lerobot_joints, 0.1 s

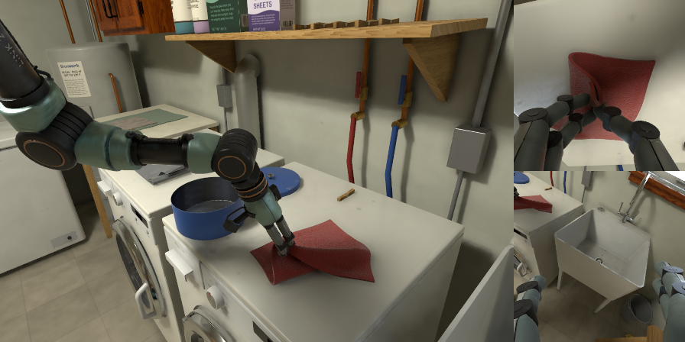R joints 27 28 77 77 -78 2, 639 -264 317, 44 72 -53, 89 -29 35, 126, tips 0 -75 146, 12 74 147, -12 74 147. L joints -9 24 96 12 -71 -52, 437 412 72, 29 19 -94, -55 84 0, 0, tips 0 2 145, 12 -19 146, -12 -10 149. Torso joints 930. Camera 466 -114 492, -11 90 -43, 99 10 -6
{"right_j1.pos": 26.8, "right_j2.pos": 27.5, "right_j3.pos": 76.6, "right_j4.pos": 76.7, "right_j5.pos": -77.7, "right_j6.pos": 1.8, "right_grip.pos": 100, "right_thumb_x.pos": 0.0, "right_thumb_y.pos": -74.9, "right_thumb_z.pos": 145.6, "right_index_x.pos": 11.5, "right_index_y.pos": 73.6, "right_index_z.pos": 146.7, "right_middle_x.pos": -11.5, "right_middle_y.pos": 73.6, "right_middle_z.pos": 146.7, "left_j1.pos": -8.8, "left_j2.pos": 24.4, "left_j3.pos": 96.4, "left_j4.pos": 11.7, "left_j5.pos": -70.9, "left_j6.pos": -51.8, "left_grip.pos": 0, "left_thumb_x.pos": 0.0, "left_thumb_y.pos": 1.5, "left_thumb_z.pos": 145.4, "left_index_x.pos": 11.5, "left_index_y.pos": -18.6, "left_index_z.pos": 145.5, "left_middle_x.pos": -11.5, "left_middle_y.pos": -9.9, "left_middle_z.pos": 148.5, "t1.pos": 930.2}

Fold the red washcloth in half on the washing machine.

{"right_j1.pos": 26.9, "right_j2.pos": 27.4, "right_j3.pos": 76.4, "right_j4.pos": 76.7, "right_j5.pos": -77.7, "right_j6.pos": 1.7, "right_grip.pos": 100, "right_thumb_x.pos": 0.0, "right_thumb_y.pos": -74.9, "right_thumb_z.pos": 145.6, "right_index_x.pos": 11.5, "right_index_y.pos": 73.6, "right_index_z.pos": 146.8, "right_middle_x.pos": -11.5, "right_middle_y.pos": 73.6, "right_middle_z.pos": 146.8, "left_j1.pos": -10.4, "left_j2.pos": 25.1, "left_j3.pos": 95.7, "left_j4.pos": 12.2, "left_j5.pos": -68.9, "left_j6.pos": -51.1, "left_grip.pos": 0, "left_thumb_x.pos": 0.0, "left_thumb_y.pos": -5.7, "left_thumb_z.pos": 142.0, "left_index_x.pos": 11.5, "left_index_y.pos": -17.9, "left_index_z.pos": 145.4, "left_middle_x.pos": -11.5, "left_middle_y.pos": 1.3, "left_middle_z.pos": 144.3, "t1.pos": 930.2}
